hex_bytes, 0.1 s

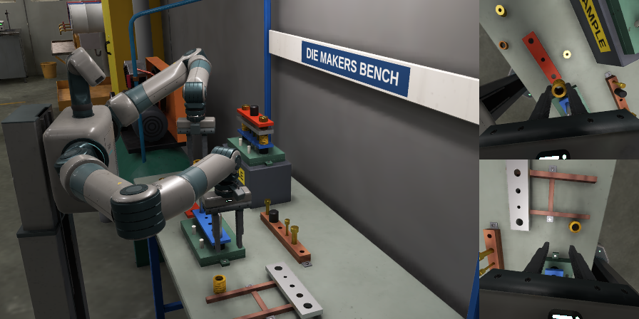R -49 721 1186, 0 100 0, -96 0 -29, 52. L -162 631 1595, -1 100 1, 100 1 -1, 35. Base. Camera 832, -1 36 93, 100 2 0

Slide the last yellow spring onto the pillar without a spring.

88987E8778008008009896E7830794800800800CD8800800800
